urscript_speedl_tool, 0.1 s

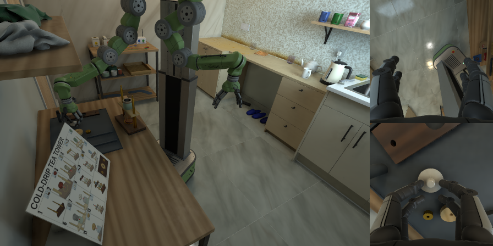R -646 759 1028, 0 100 0, 100 0 4, 29, tips 19 -22 147, 18 23 146, -18 22 146, -18 -22 146. L 280 554 1009, 0 100 0, -99 0 -16, 126, tips 18 74 147, 18 -74 147, -18 -74 147, -18 74 147. Base. Camera 791, 4 57 82, 100 -7 0

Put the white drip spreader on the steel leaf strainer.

speedl(in_tool([0.000, 0.000, 0.000, 0.00, 0.00, 0.00]), a=5) # right
rq_move(212) # right
set_thumb([0.000, 0.033, 0.000]) # right
set_index([0.000, -0.018, 0.001]) # right
set_middle([0.000, -0.023, 0.000]) # right
set_ring([0.000, 0.024, 0.000]) # right
speedl(in_tool([0.000, 0.000, 0.000, 0.00, 0.00, 0.00]), a=5) # left
rq_move(0) # left
set_thumb([0.000, 0.000, 0.000]) # left
set_index([0.000, 0.000, 0.000]) # left
set_middle([0.000, 0.000, 0.000]) # left
set_ring([0.000, 0.000, 0.000]) # left
set_base([0.000, 0.000, 0.00])
